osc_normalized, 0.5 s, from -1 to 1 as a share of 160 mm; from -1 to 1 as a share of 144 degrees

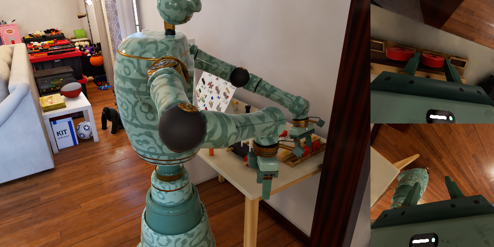R 320 -368 180, 0 1 -100, 0 -100 -1, 62. L 603 57 33, 15 -20 -97, -82 -57 0, 59. Base. Camera 145 -1036 711, -5 90 -43, 100 3 -6

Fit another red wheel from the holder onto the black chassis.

[0.000, 0.000, 0.000, 0.000, 0.000, 0.000, -0.12, 0.001, 0.002, -0.001, -0.004, 0.001, 0.000, 0.25, 0.000, 0.000, 0.000]
